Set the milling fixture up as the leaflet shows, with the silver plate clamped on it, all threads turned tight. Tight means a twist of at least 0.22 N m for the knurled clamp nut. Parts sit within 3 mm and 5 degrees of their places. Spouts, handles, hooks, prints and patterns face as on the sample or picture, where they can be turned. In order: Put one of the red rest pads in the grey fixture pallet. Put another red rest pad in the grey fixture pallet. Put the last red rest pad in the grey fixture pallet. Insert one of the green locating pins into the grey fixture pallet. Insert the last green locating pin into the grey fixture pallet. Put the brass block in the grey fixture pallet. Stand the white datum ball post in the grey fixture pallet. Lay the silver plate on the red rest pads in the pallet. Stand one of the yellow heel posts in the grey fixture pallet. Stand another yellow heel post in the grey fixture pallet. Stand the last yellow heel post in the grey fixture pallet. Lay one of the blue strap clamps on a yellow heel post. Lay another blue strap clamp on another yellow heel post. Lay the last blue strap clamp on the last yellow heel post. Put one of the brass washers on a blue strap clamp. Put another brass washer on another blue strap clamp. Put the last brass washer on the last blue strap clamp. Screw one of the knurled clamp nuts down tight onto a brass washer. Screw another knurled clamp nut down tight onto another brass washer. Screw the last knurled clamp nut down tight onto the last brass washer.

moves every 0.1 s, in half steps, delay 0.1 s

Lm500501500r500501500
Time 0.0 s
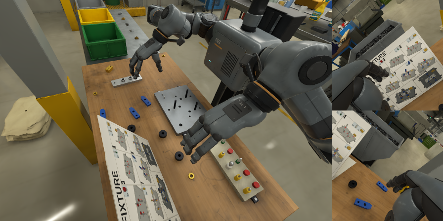C550 R488596385500600501409500458096t517487622i529606624m506607625r482607621e491572482 L533579295501600500590499543096t517513622i529394623m506393625r482393621e627586299

L499512496500502500500t500495502i499506501m500506500r501506500
L495528489500506500500t500489502i499511501m500512500r501512500
L491550482500508500500i499511501m500512500r501512500
L488572476500510500500t500489500i499512500m500512500r501512500
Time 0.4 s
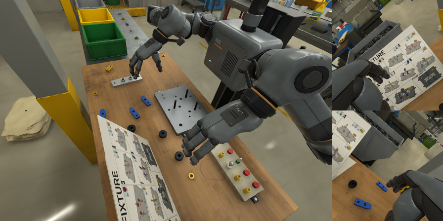C550 R488596385500600501409500458096t517487622i529606624m506607625r482607621e491572482 L533583294501600500592499540087t517506624i528403625m506401625r483402621e627588299

L486586475500512500500t500490500i499512500m500512500r501512500
L486590475500514500500t500490500i499511500m500512500r501512500
L488590474500514502500t500488500i499511500m500512500r501512500
L488592474499512502500t500489500i499512500m500512500r501512500
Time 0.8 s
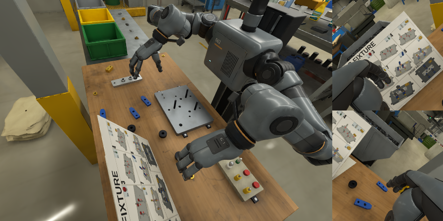C550 R488596385500600501409500458096t517487622i529606624m506607625r482607621e491572482 L530602288501600501595499531061t517494624i527416625m506416625r484416621e630597302

L488590476498512500500t500490500i499512500m500512500r501512500
L488584478500512500500t500491500i499510500m500511500r501507500
L491570482500508500500t500491500m500505500r500505500
L493552489498506500500t500498499r500503500
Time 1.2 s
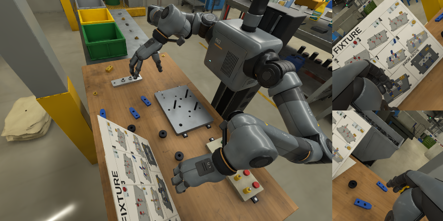C550 R488596385500600501409500458096t517487622i529606624m506607625r482607621e491572482 L527621283501600500597499523035t517481624i526430625m506430625r485429621e632605305

L497528495t501488498i499509498m500505499
L500510498t500497500i500501500m500501500
Lt500493499i500503499m500502499
Lt501487497i500505499m500503499
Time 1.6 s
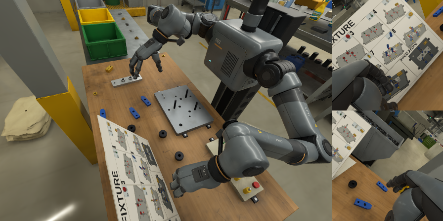C550 R488596385500600501409500458096t517487622i529606624m506607625r482607621e491572482 L527626282500600500598500521023t518473623i525435624m506433624r485431621e632608306

Lt499501500i500497500m500499500
B495500505
Lt499508502 B484500516
B468499532
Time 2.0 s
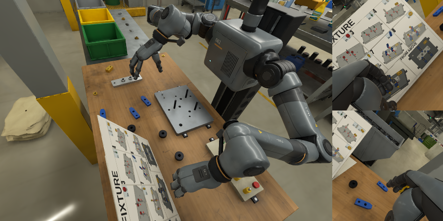C550 R489597384501600501410501457096t517487622i529606623m506607625r482607621e492572482 L528626282501600500598499522023t517472623i525433624m506432624r485431621e633608306

R511494502 L513494501500500502500 B455498547
R517492502 B447497555
B445497555
B449498549
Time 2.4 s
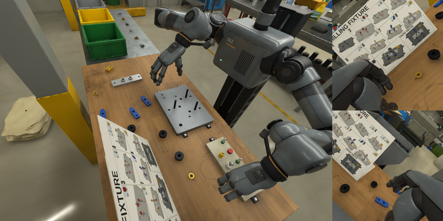C550 R515596377500600501417500445096t517487622i529606623m506607625r482607621e502572475 L569626282500600500594500535026t517474624i525432624m506432624r485431621e664608319

B457498539
B470499527
B486500512
R491504498 L491504496
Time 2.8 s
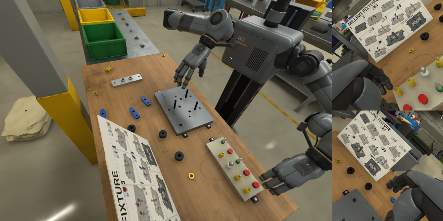C550 R536595376500600500423500436096t517487622i529606623m506607625r482607621e513572470 L600625287499600500589501545026t517474624i525432624m506432624r485431621e694608337

hold
hold
hold
hold
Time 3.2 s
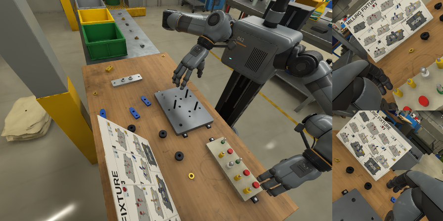C550 R534597376500600501423501436096t517487622i529606623m506607625r482607621e513572471 L597626286500600500589500545026t517474624i525432624m506432624r485431621e694608337

L504500501
hold
hold
hold
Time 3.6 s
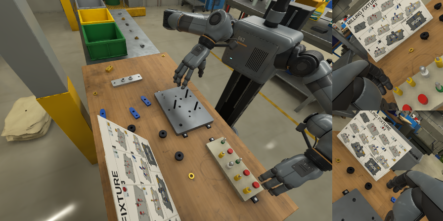C550 R534596376500600501423501436096t517487622i529606623m506607625r482607621e513572471 L598626287500600500589500545026t517474624i525432624m506432624r485431621e694608337

R483492514500504500500t500501501i500499501m500498500r500498500 L504510501
R462490530500510500500t500507502i499493501m500493500r501493500 L504520501
R438498548500516500500t500511502i499489501m500488500r501488500 L502522501
R420508561500520500500t500514501i499486501m500488500r501488500 L502518501
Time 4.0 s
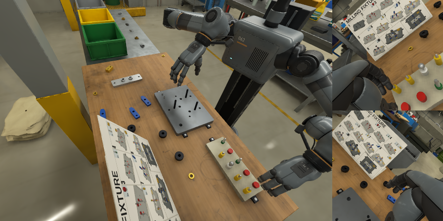C550 R529595380500600501420500440095t517491623i529601624m506603625r482602621e513571475 L599629287500600500589500545026t517474624i525432624m506432624r485431621e695609338

R413516564500520500500t500513500i499488500m500488500r501488500 L502510501
R411520565500522500500t500510500i499488500m500488500r501488500e514494581 L502502501500498500500
R411524565500522500500t500511500i499489500m500488500r501488500 L500500500
R413524564500522500500t500513500i499488500m500488500r501488500 L500500500
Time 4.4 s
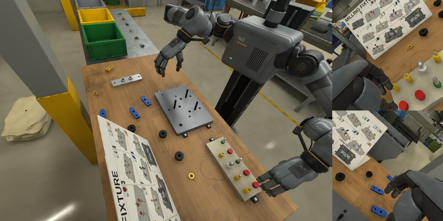C550 R510599394501600500411501454064t517506624i527585625m506587625r484587621e515571492 L600631287500600500589500546026t517474624i525432624m506432624r485431621e696609339

R413526564500522502500t500511500i500495500m500489500r501490500
R413528564500522502500t500503500i500495500m500495500r500495500
R415530564500522500500t500502500i500497500m500496500r500497500
R415530564500522500500t500500499i500498500m500499500
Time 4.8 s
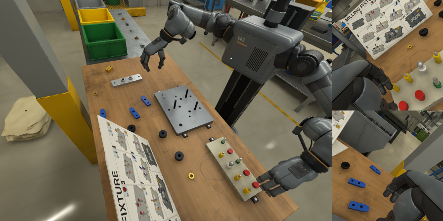C550 R491604408500600500405500469043t517516624i526577625m506576625r485576621e520570506 L599631287500600500589500546026t517474624i525432624m506432624r485431621e696610339

R415530564500520500500t500509498i500495499m500497499
R415532564500520502500t499500500i500499500m500499500e517490527
R415532564500522502500t500506500i500496500m500498500e513492519
R415532564500522500500t500498501i500502501m500501501e510496516
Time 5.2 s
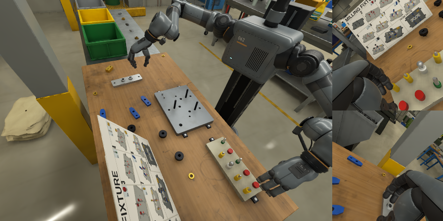C550 R472611422500600500401500484037t517520623i526573625m506574624r485575621e524568513 L600631287500600500589500546026t517474624i525432624m506432624r485431621e696609339

R415534564500522500500i500501500m500501500
R415534564500522502500i500502500
R416536562500520502500
R416538562500520502500
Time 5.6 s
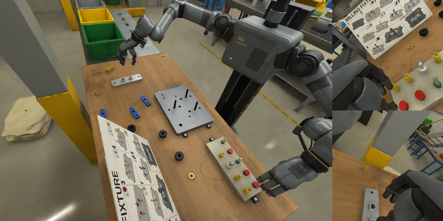C550 R454618436500600500400500500038t517520624i526574625m506575624r485575621e525569515 L600631287500600500589500546026t517474624i525432624m506432624r485431621e696610339

R417538564500522500500
R416538562500522500500
R416542562500520502500
R420544559500520502500
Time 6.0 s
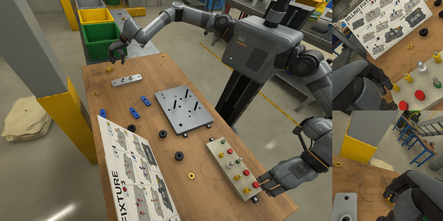C550 R435627450501600500401501516039t517519624i526574625m506575624r485575621e523574513 L600631287500600500589500546026t517474624i525432624m506432624r485431621e696610339

R423546558500520502500
R428544552500518502500e485530463
R447540538500512502500e486522466
R466534523500508502500
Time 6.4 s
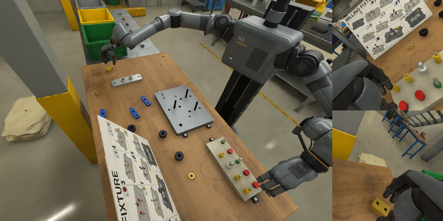C550 R419637463501600500404501530039t517519624i526574625m506575624r485575621e520581506 L599631287500600500589500546026t517474624i525432624m506432624r485431621e696610339

R486518510
hold
hold
hold
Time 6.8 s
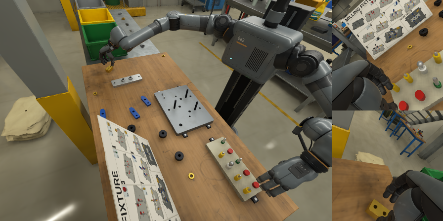C550 R416640465500600500405500532039t517519624i526574625m506575624r485575621e518583503 L600631287500600500589500546026t517474624i525432624m506432624r485431621e696610339

R500500498 L500518500
L500538498
L501552498
L502558500t500497500i500502500m500502500r500503500
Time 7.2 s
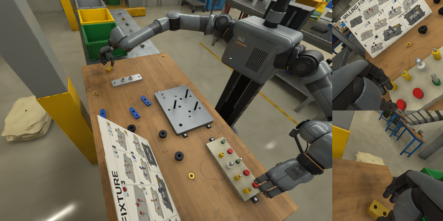C550 R416640464500600500405500532039t517519624i526574625m506575624r485575621e518584503 L599636287500600500589500546026t517474624i525432624m506432624r485431621e696611340

L500554500t500495500i500504500m500504500r500505500
L500544500t500495500m500504500r500505500
L502526500t500495500i500504500m500504500r500505500
Lt500501500i500504500m500504500r500505500
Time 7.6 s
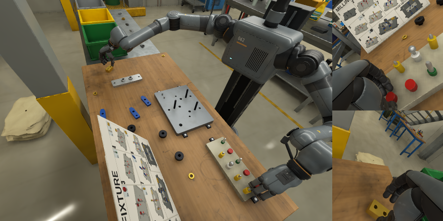C550 R416640464500600500405500532039t517519624i526574625m506575624r485575621e518583503 L600647287500600500589500546019t517471624i525435624m506436624r486436621e696615342

Lt500501500i500504500m500504500r500505500
Li500499500m500504500r500505500
Lm500505500r500505500
Lm500502500r500505500
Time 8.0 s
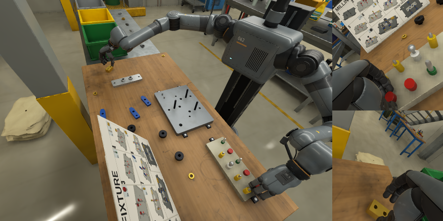C550 R416640464500600500405500532039t517519624i526574625m506575624r485575621e518583503 L600647287500600500589500546017t517472624i525437625m506440625r486442621e697615343

Lt501492498i500505499m500501499r500501500
L500498500t501485496i499509498m500502498
L500478500t502480494i499511497m500504498
L497454505500502500500t501485496i499509498
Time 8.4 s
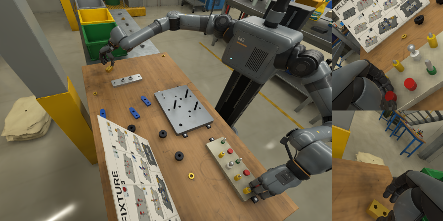C550 R416640464500600500405500532039t517519624i526574625m506575624r485575621e518584503 L600646287500600500589500546014t517469623i525437625m506440624r487444621e696615343

L488442519500508500500t502486496i499510497
L478444538500514500500i499511497m500505498r500501500
L465450558498522500500t502485495
L454462575500526500500t502484495i499512496m500506498
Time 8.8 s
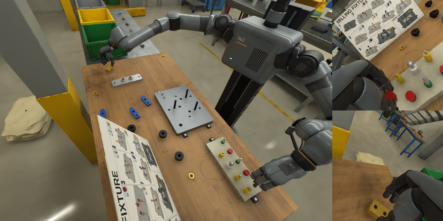C550 R416640464500600500405500532039t517519624i526574625m506575624r485575621e518583503 L596635292500600500592500539013t516468623i525437625m506440624r487444621e696612340

L447472585500530500500
L445478587500532500500t503484495
L447486587500532500500
L447490587502532500500
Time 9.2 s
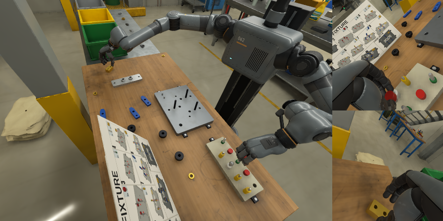C550 R416640464500600500405500532039t517519624i526574625m506575624r485575621e518583503 L585629310500600499599500517013t516468623i525437625m506441625r487445621e691610336

L448492589502532500500
L446494589500532502500
L446496589500534502500
L445498587500534500500
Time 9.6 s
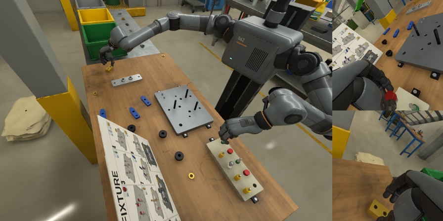C550 R416640464500600500405500532039t517519624i526574625m506575624r485575621e518583503 L573628330500600500600500493013t517468623i525437625m506441624r487445621e682611332

L445500587500532500500
L447502587500532502500
L447504587502532501500
L447508587502532500500
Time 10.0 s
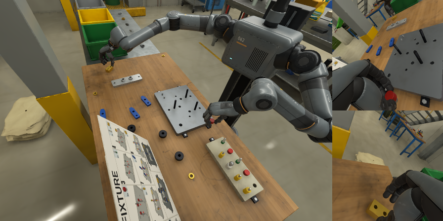C550 R416640464500600500405500532039t517519624i526574625m506575624r485575621e518583503 L561628349500600499595500468013t517468623i525437625m506441624r487445621e667613329

L447512587500530500500
L447518585500530502500
L451526580500530502500
L457534570500526500500
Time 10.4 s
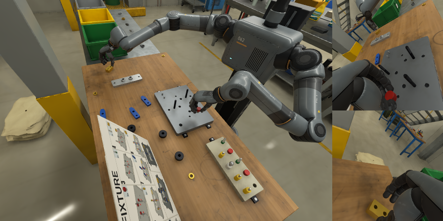C550 R416640464500600500405500532039t517519624i526574625m506575624r485575621e518583503 L549631368500600500585500447013t517468623i525437625m506441624r487445621e650615330

L471536548500518500500
L484534527500510502500
L496520509
L500506502
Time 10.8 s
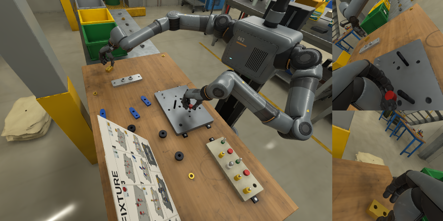C550 R416640464500600500405500532039t517519624i526574625m506575624r485575621e518583503 L544639377500600499578499437013t517468623i525437625m506441624r487445621e641617334

hold
hold
hold
L501504498
L503508497
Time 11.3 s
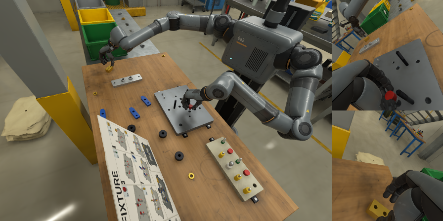C550 R416640464500600500405500532039t517519624i526574625m506575624r485575621e518583503 L544639377500600500578500437013t517468623i525437625m506441624r487445621e642618334

L503510497
L501510498
L500512498
L500512500
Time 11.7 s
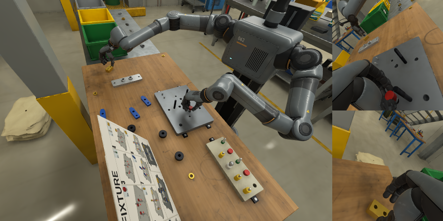C550 R416640464500600500405500532039t517519624i526574625m506575624r485575621e518583503 L544642376500600500578500437013t517468623i525437625m506441624r487445621e643618334

L500510500
L500510500
L502512500
L502512500
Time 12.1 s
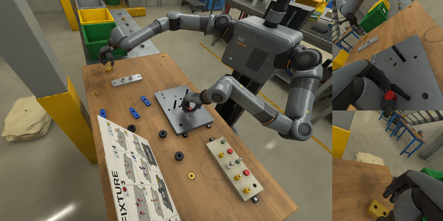C550 R416640464500600500405500532039t517519624i526574625m506575624r485575621e518583503 L544644376500600500578500437013t517468623i525437625m506441624r487445621e643619335

L500510500502500500500
L500510500
L500508500
hold
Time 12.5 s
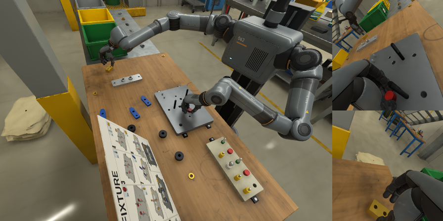C550 R416640464500600500405500532039t517519624i526574625m506575624r485575621e518583503 L544646376500600500578500437013t517469623i525438625m506441624r487445621e644620335

L500500500
hold
hold
hold
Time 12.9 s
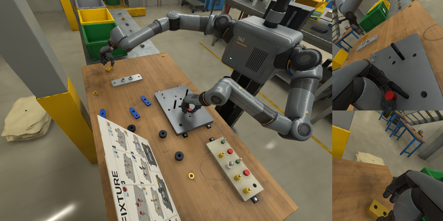C550 R416640464500600500405500532039t517519624i526574625m506575624r485575621e518584503 L544646376500600501578500437013t517469623i525438625m506441624r487445621e644620335

hold
hold
L500498502t501491498i499507498m500503499
Lt500499500i500501500m500501500
Lt500501500i500499500m500499500r500499500
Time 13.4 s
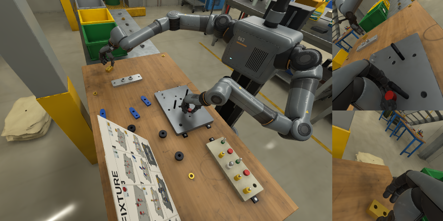C550 R416640464500600500405500532039t517519624i526574625m506575624r485575621e518584503 L544646376500600501578500437013t517469623i525437625m506441624r487445621e644620335

L500496500t500501500i500498500m500498500r500498500
L502486500t500501500i500498500m500497500r500497500
L503472497t500498500i500501500m500501500r500499500
L517462475500504500500t500504500i500496500m500496500r500495500
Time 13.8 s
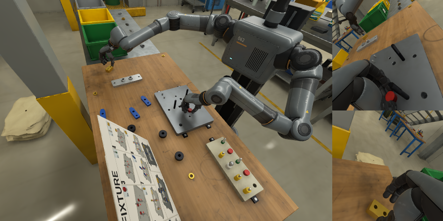C550 R416640464500600500405500532039t517519624i526574625m506575624r485575621e518584503 L544645376500600501578500437018t516471624i525435625m506439625r487443621e643619335

L531458451500510500500t500503500i500497500m500494500r499492500
L545462429500514500500m500493500r499492500
L554470417500516500500r499493500
L558476410500518500500t501501500
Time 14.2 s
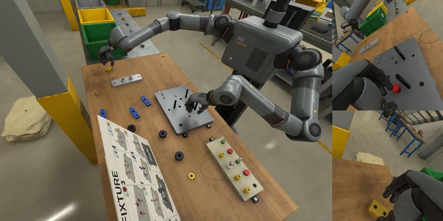C550 R416640464500600500405500532039t517519624i526574625m506575624r485575621e518583503 L550636367500600500574500432024t516474624i525432625m506434625r486436621e649615331

L558480408500518498500
L558482408500518498500
L558486408500518498500
L558488408500518498500
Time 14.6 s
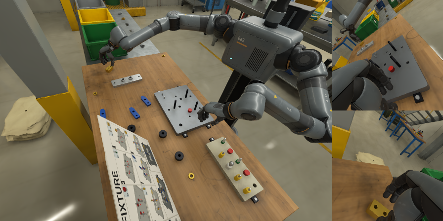C550 R416640464500600500405500532039t517519624i526574625m506575624r485575621e518583503 L563631347500600500564501423026t517474624i525432625m506432625r486432621e660609327

L558490408500516500500
L557492406500516500500
L559494405500518498500
L560498407500518498500
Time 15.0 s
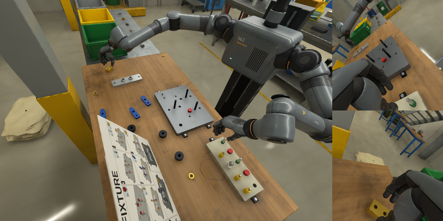C550 R416640464500600500405500532039t517519624i526574625m506575624r485575621e518583503 L575629327499600501554501416026t517474624i525432625m506432625r486432621e668605326

L558502408498518499500
L554508411498518499500e504470491
L550512418500516498500e503462489
L538518437500510498500e501478494
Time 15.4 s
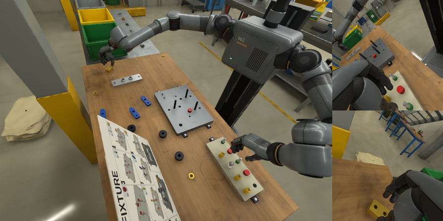C550 R416640464500600500405500532039t517519624i526574625m506575624r485575621e518583503 L588629307499600500542501409026t517474624i525432625m506432625r486432621e670600325

L525520461500506498500e501488498
L512514483498504499500e501490498
hold
L500500500
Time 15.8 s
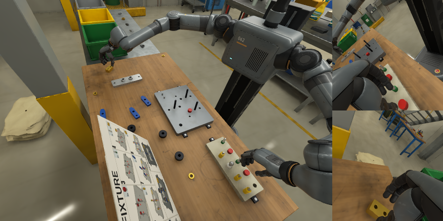C550 R416640464500600500405500532039t517519624i526574625m506575624r485575621e518583503 L594633298500600500536500407026t517474624i525432625m506432625r486432621e670596323

L500500500500500500500
hold
L500502500
L500514500
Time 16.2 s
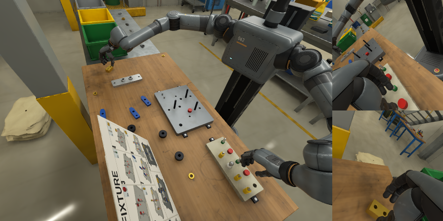C550 R416640464500600500405500532039t517519624i526574625m506575624r485575621e518583503 L594633298500600500536500407026t517474624i525432625m506432625r486432621e670596323

L500530502
L500544502
L502552501t500496500i500504500m500503500r500503500
L502548500t500494500i499506500m500506500r500505500
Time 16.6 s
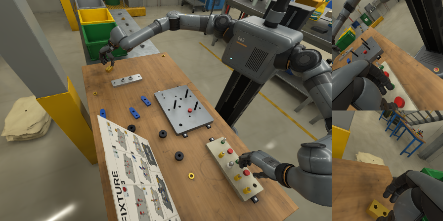C550 R416640464500600500405500532039t517519624i526574625m506575624r485575621e518583503 L594639298500600500536500407026t517474624i525432625m506432625r486432621e670598324

L500538502i499506500r500505500
L500520502t500495500i499506500m500506500r500506500
Lt500500499i500502500m500506500r500506500
L500502500i500501499m500506499r500506500
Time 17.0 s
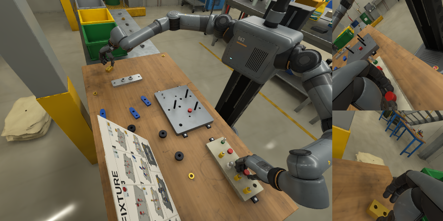C550 R416640464500600500405500532039t517519624i526574625m506575624r485575621e518583503 L595647298500600500536500407017t517471624i525437625m506438625r486437621e670601325

Lt500495499i500505499m500501499r501507500
Lt501486497i499508498m500501499
Lt502480495i499512497m500502499
Lt502479494i499513496m500505498
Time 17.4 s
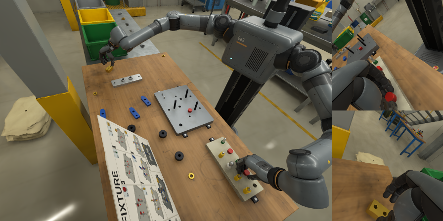C550 R416640464500600500405500532039t517519624i526574625m506575624r485575621e518583503 L595647298500600500536500407015t516471624i525439625m506440625r487445621e670601325

L500498500
L500480500i499513495m500506497
L500454500t503481494
L497432505
